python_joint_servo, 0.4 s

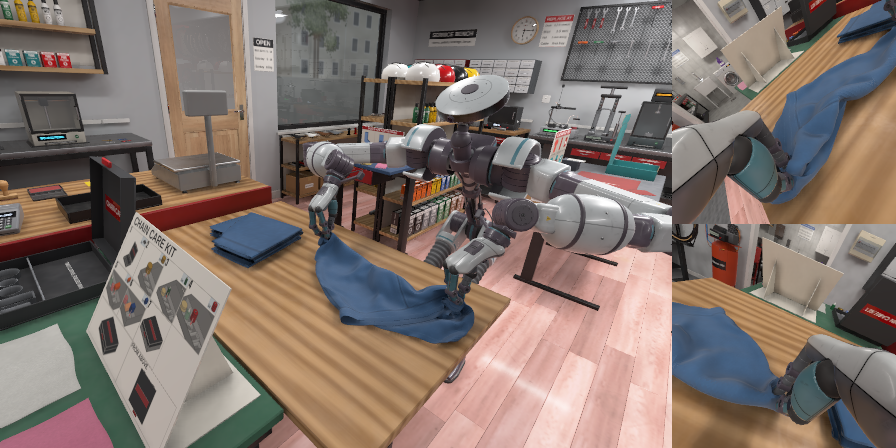R joints 108 65 -70 130 -123 73 -111, 670 -198 77, 0 18 -98, 100 0 0, 0, tips 19 43 153, 31 60 154, 6 61 154. L joints 110 74 -73 126 67 -63 35, 660 279 62, -1 0 -100, -94 35 0, 0, tips 20 -41 153, 31 -60 154, 6 -58 153. Torso joints 285. Base. Camera 1432 557 572, -67 -63 -39, -69 72 5
right.servo_j([1.891, 1.140, -1.219, 2.263, -2.141, 1.273, -1.935])
right.gripper.move(0.000)
right.move_thumb(0.019, 0.043, 0.153)
right.move_index(0.031, 0.060, 0.154)
right.move_middle(0.006, 0.061, 0.154)
left.servo_j([1.921, 1.295, -1.276, 2.207, 1.177, -1.092, 0.617])
left.gripper.move(0.000)
left.move_thumb(0.020, -0.041, 0.153)
left.move_index(0.031, -0.060, 0.154)
left.move_middle(0.006, -0.058, 0.153)
torso.move(0.285)
base.move(0.000, 0.000, 0.000)

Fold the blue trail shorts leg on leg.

right.servo_j([1.892, 1.140, -1.219, 2.263, -2.139, 1.273, -1.936])
right.move_thumb(0.025, 0.074, 0.141)
right.move_index(0.028, 0.041, 0.146)
right.move_middle(0.007, 0.053, 0.149)
left.servo_j([1.920, 1.295, -1.277, 2.207, 1.176, -1.091, 0.618])
left.gripper.move(0.046)
left.move_thumb(0.021, -0.020, 0.153)
left.move_index(0.029, -0.090, 0.155)
left.move_middle(0.006, -0.094, 0.155)
